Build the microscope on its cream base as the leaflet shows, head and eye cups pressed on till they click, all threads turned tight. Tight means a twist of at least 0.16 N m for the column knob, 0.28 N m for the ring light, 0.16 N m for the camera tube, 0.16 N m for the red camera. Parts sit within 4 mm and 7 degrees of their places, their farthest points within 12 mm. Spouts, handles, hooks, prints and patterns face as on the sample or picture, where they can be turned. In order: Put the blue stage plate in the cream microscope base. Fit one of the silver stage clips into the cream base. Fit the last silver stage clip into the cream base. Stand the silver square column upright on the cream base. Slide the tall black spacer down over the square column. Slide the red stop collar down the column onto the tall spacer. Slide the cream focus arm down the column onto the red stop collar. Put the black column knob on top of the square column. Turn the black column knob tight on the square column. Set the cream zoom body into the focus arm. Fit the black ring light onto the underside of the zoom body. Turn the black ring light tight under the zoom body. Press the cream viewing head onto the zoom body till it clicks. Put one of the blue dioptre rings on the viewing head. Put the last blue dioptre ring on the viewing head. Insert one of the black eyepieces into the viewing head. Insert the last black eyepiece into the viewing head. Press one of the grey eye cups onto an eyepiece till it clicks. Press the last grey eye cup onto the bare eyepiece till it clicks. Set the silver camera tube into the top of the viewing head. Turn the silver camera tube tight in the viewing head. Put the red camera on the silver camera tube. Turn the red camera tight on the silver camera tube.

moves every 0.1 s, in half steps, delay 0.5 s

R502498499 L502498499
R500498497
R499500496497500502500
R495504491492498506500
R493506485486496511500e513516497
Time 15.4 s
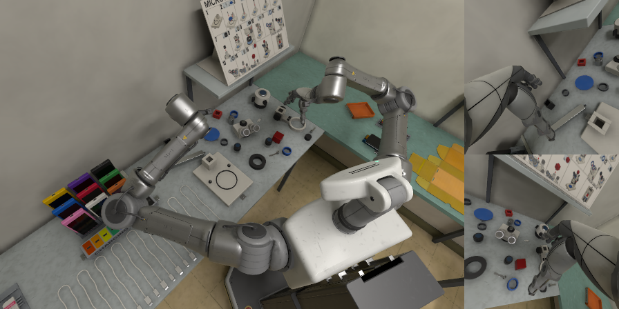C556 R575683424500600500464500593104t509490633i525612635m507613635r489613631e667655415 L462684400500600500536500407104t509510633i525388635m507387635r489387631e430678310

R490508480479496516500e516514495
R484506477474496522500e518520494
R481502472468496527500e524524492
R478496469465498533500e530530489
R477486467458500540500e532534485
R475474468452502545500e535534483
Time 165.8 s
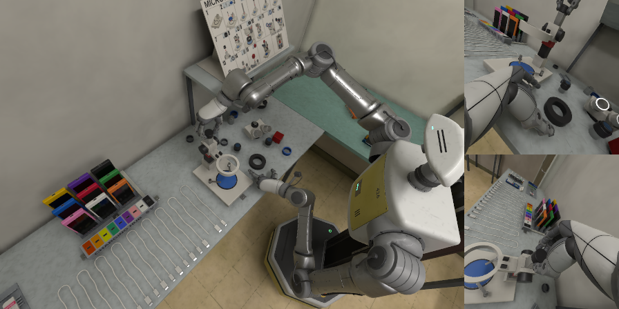C556 R487687394497600499410497457027t515529634i526571636m507573635r489544568e589636448 L548742385489550586599501513064t510504634i516394635m507453580r489456571e589763271

R500498497502594499500t502522493
R502498496503594500500t502522493m499489496r500501498
R503498498503594500500t502522493r500501499e449496408
R503498498502592499500t502522493
R503496498502580499500t502522494
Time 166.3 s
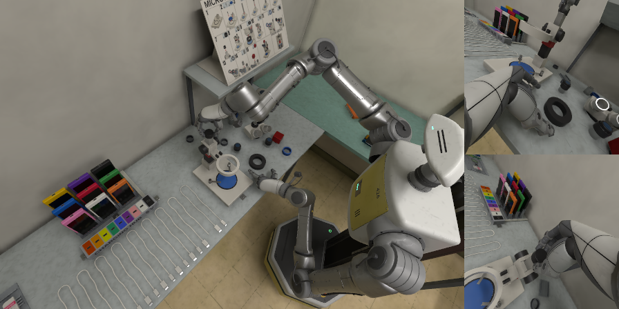C556 R487687394497600501403497522027t515529634i526571636m507573635r489545563e586629441 L548742385489550586599501513064t510504634i516394635m507453580r489456571e589763271

R503496498502564499500t501517496i498491498m500492498
R504496499502538499500t500506499i499497499m500497499
R504496499502510499500t500500499i500501500m500501500
R504496499500476500500t500499500e509490515
R504498499500448500500
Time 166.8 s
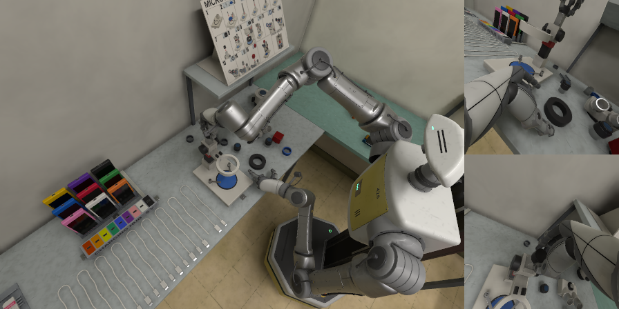C556 R486687394498600502454497589027t515528634i526571636m507573635r489546560e574627420 L548742385489550586599501513064t510504634i516394635m507453580r489456571e589763271

R506498501500428500500t500499500i500501500m500501500
R504500502500414500500t500498500i500502500m500503500
R503500500500408500500t499494499i500508499m500506499r500499503e545504587
R503498500500406500500t499495500i499506499m500504500r500499506
R503498500497406500500t500498500r500499506
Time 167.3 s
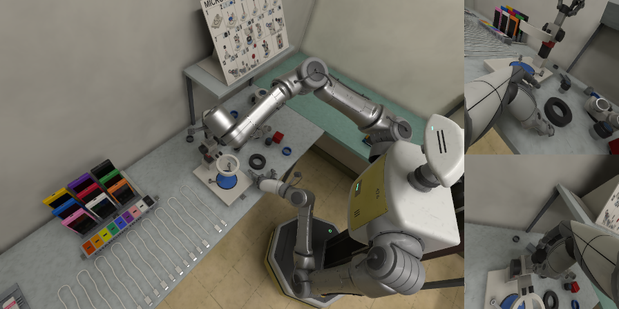C556 R486687394499600503475497597031t515526634i526573636m506574636r489546560e571628413 L548742385489550586599501513064t510504634i516394635m507453580r489456571e589763271

R503500500497408500500r500499506e538526569
R503498500497408500500i500499500r500499505
R502496499497408500500t500502500m500498499r500499505
R500498500498420501500t501505500i500496500m500494499r500499503
R500498500498436501500t501508500i500493500m500491500
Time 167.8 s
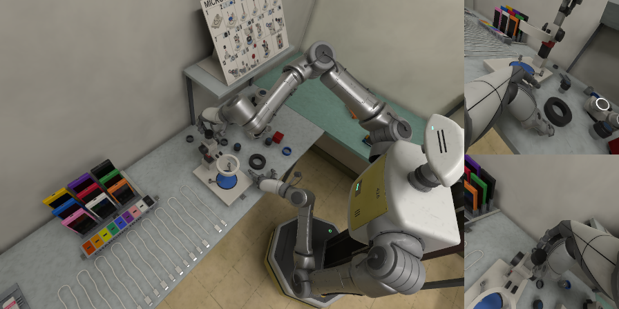C556 R487687394498600503419496559040t514522634i526578635m506578635r489546562e582627434 L548742385489550586599501512064t510504634i516394635m507453580r489456571e589763271

R502498499497464500500t502510500i500490500m500490500
R502498499497488500500t499500500i500499500m500501500
R503498498500498500500t500507498i500500499m500498498r500500498
Rt501515496i499497499m500495497r500500497
R503498498500504500500t501520494i499493498m500491496r500500497
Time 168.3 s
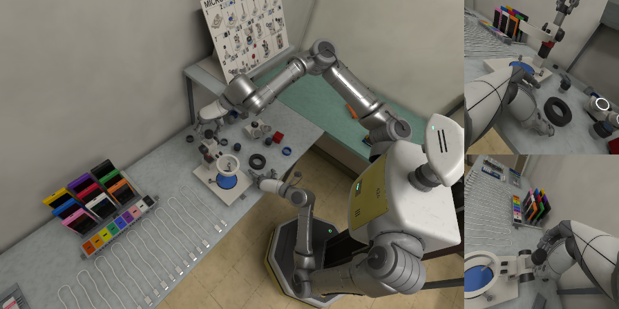C556 R487687394497600501403497478040t514522634i526579635m507578635r489544571e589633447 L548742385489550586599501513064t510504634i516394635m507453580r489456571e589762270

R502498499500526500500t501518495i499492498m500491497r500500497e500482490
R500498497500552500500t501519495i499490498m500489497r500500497
R502498496500572500500t501519495r500500497
R502498496500586500500t501519495r500501497
R502498496501592502500t501519495r500501497
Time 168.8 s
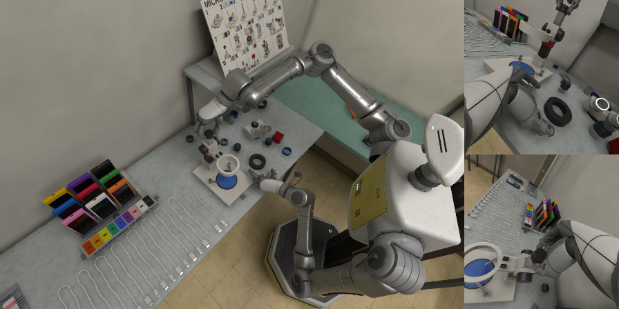C556 R487687394497600499410497456030t515528634i526575635m506574635r489543570e589636448 L548742385489550586599501513064t510504634i516394635m507453580r489456571e589762271

R502498496501594502500t501519495r500501497e461478437
R502498496501594502500t501520495r500501497
R500498497503594500500t501520494i499492498
R500498497502594499500t501520494r500501498e448494404
R500498497502592499500t501520494r500501499
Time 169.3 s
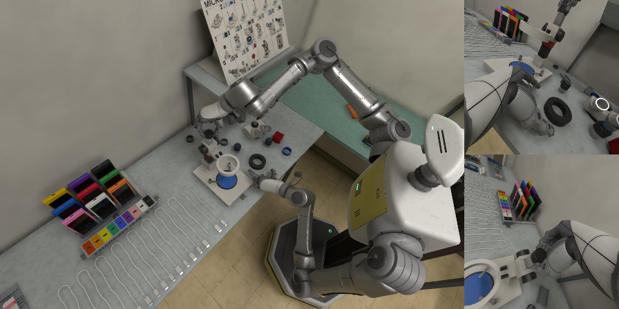C556 R487687394497600500400497505028t515529634i526573635m507573635r489544565e588629443 L548742385489550586599501513064t510504634i516394635m507453580r489456571e589763271

R502498496502580499500t501520494r500501499
R503498498502564499500t501515496i499494498m500492497
R504496499502536499500t500505499i500498499m500497499
R504496499502508499500t500499500i500501500m500501500r500499500
R504496499500478500500
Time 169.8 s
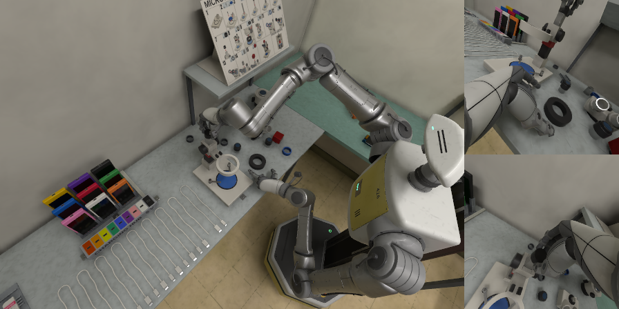C556 R487687394498600502440497580028t515529634i526573635m507573635r489545561e577625424 L548742385489550586599501513064t510504634i516394635m507453580r489456571e589763271

R504498499500450500500t500499500i500501500e523488546
R503500500500426500500t500499500m500501500
R503498500500414500500t500497500i500502500m500503500
R503498500500410500500t499495500i500505500m500506500r500499503e543506588
R503500500498406501500r500499506
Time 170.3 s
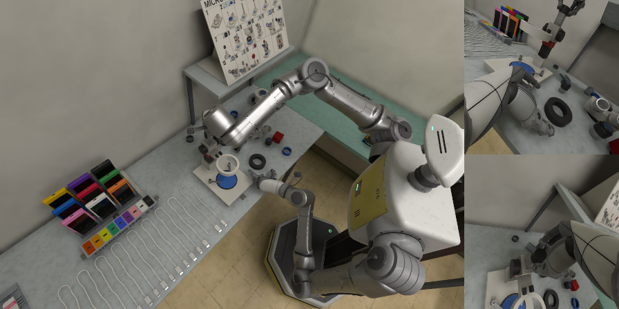C556 R486687394499600503481497598030t515528634i526574635m507574635r489546560e570628411 L548742385489550586599501513064t510504634i516394635m507453580r489456571e589763271

R503500500497406500500i499502500m500503500r500500507e543518578
R504500502497406500500r500499506
R503498500497408500500m500499500r500499505
R501498502498410501500t500502500i500499500m500498500r500499504
R500498500498420501500t501506500i500496500m500495500
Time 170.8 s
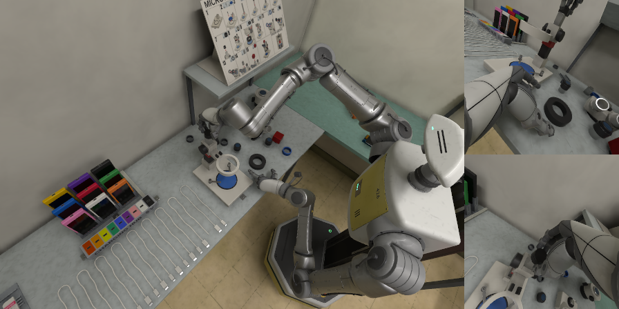C556 R486687394498600503425496566037t514524634i526577635m507577635r489545561e579625429 L548742385489550586599501512064t510504634i516394635m507453580r489456571e589763271

R502498499498436501500t501509500i500493500m500492500e499524511
R502498499497464500500t502510500i500490500m500490500
Rt501503500i500494500m500499500
R503498498500498500500t500503499i500500499m500498499
Rt501513496i499497498m500494497r500500497
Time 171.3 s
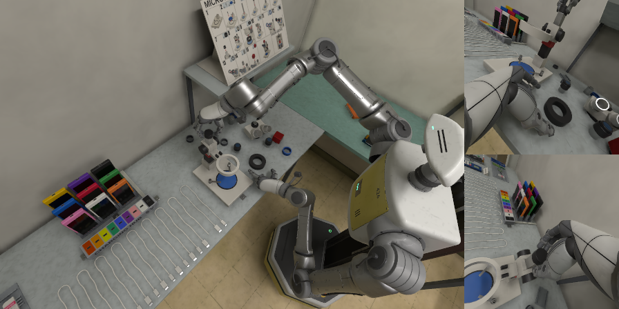C556 R487687394497600501401497485041t514522634i525579635m507579635r489543570e589631445 L548742385489550586599501513064t510504634i516394635m507453580r489456571e589763271

R502498499500504500500t501516496i499495499m500492497
R502498499500526500500t501515496i499494499r500500497
R502498499500550500500t501515496i499493499m499491497r500500497
R503498498500572500500t501515496r500500497
R502498496500586500500t501517496i499492498m499490497r500500497
